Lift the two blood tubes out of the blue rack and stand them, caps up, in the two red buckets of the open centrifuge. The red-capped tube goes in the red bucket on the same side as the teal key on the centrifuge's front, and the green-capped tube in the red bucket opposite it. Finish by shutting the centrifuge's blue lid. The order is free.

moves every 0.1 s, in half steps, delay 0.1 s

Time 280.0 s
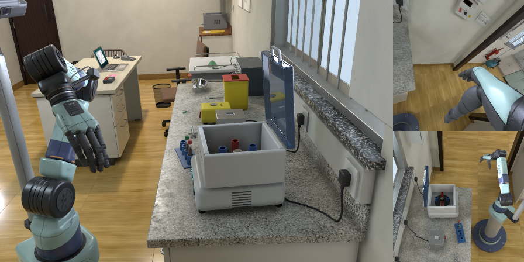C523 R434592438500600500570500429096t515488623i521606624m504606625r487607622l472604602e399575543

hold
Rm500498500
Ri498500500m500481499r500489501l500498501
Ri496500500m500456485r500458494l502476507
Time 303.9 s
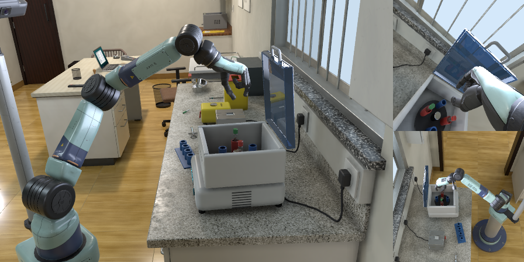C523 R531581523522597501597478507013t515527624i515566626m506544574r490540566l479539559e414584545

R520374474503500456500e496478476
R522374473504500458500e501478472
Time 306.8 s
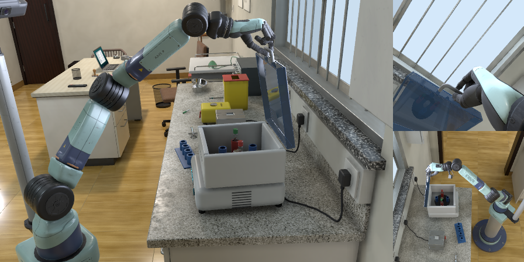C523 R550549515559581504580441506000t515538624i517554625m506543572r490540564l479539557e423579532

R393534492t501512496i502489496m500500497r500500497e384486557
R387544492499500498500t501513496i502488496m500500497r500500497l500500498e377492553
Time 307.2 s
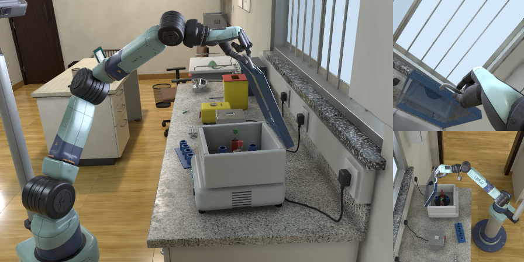C523 R533554514560580505579439506000t515538624i517553625m506543568r490540560l479540554e404577542

R395570491t501508498i501494498m500500497r500501497l500501498e390514542
R399578492499500498500t501505499i501497499m500500497e397520539
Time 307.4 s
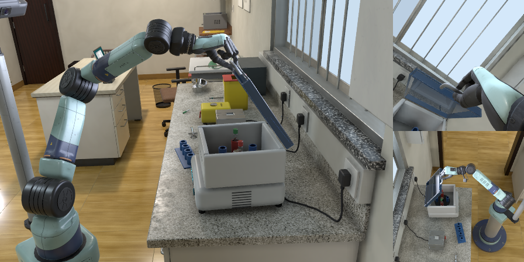C523 R523559513561579505579439506000t515538624i517553625m506544566r490541559l479540553e394577546

R408586493t501504499i500498499m500501498r500501499l500501499e405526537
R413592493500500500500t501503499i500500499m500501501r500501501l500500501e412532534
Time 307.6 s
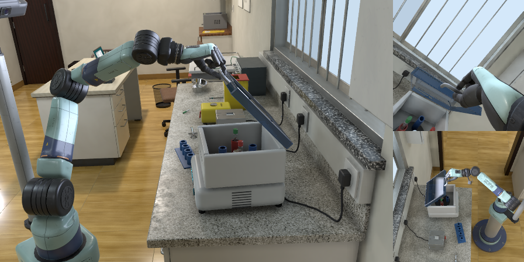C523 R514566513562579505578438506000t515538624i517553625m506544565r490541557l478541552e385578549

R421598494500500500500t501502499i500501500m500500503r500500502l500500502e420534531
R430602494499500498500t501501499m500499504r500500503l501499503e427536528
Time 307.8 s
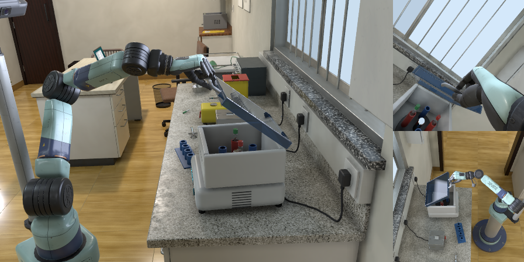C523 R507574512562578505578438506000t515537624i516554625m507544564r490542557l478541552e377581552

R441606496t500503499i500497500m500499503r500499503l501499503e437534525
R449606495499500498500t501508498i501492498m500500501r500500501l501500501e448532521
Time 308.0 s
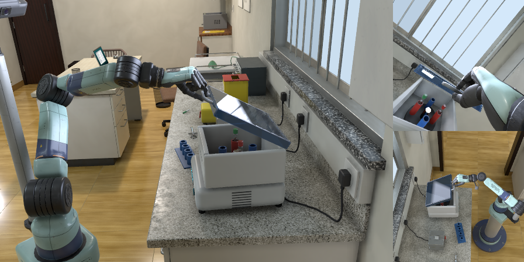C523 R501582512563578505578437506000t516537624i517555625m507544567r490542559l478541553e370584555

R461600497t500510497i501490497m500501498r499501498l500501498e459528517
R470590498t500508497i501493497m500500497r499500497e471524515
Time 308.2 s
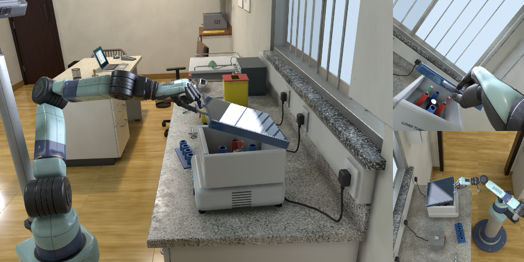C523 R496592511563577505577436506000t516537624i516554625m507543568r490541561l479540555e365587557

R478578499500500500500t500506498i501494498m500500497r500501497e481520511
R485564499t500504499i501496499m500500499r500500499e489516510
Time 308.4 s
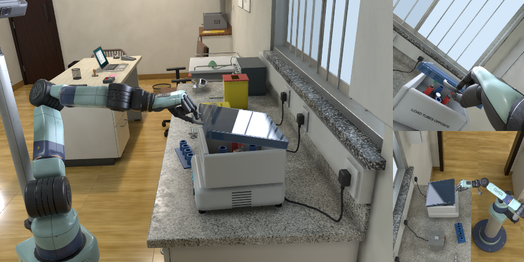C523 R493600511564577505577436506000t516538624i516554625m507544566r490542559l478541553e362589558

R489550498t500503499i500497499m500500501r500500501l500500501
R493536498500500500500t500502499i500497499m500500503r500499503l500499502
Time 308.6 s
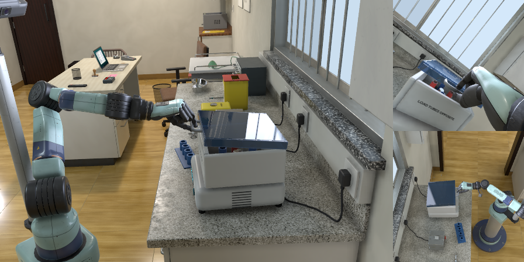C523 R492606511564577505577436506000t516538624i516555626m507544565r490542557l478541552e361591559

R496520499t500502500i500497499m500500503r500499503l501499503
Rt500501500m500500503r500499503
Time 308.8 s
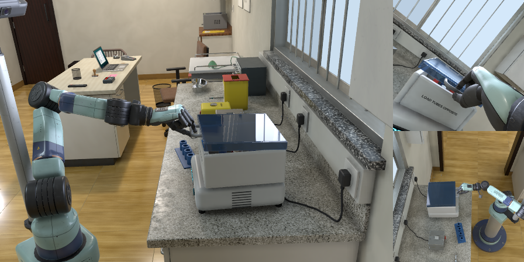C523 R491610511564577505576436506000t516538624i516557626m507544567r490541559l478541554e361592560

Rt500499500i501496499m500500503r500500503l501500502
Rl500500502
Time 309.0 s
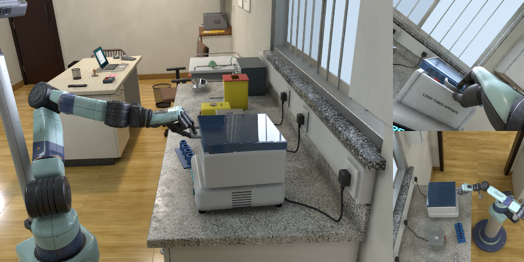C523 R491611511564576505576436506000t516539624i516558626m507544568r490541561l479540555e360592560

Rt499499500m500500502r500500502
Ri500498499m500500504r500500502l500500502
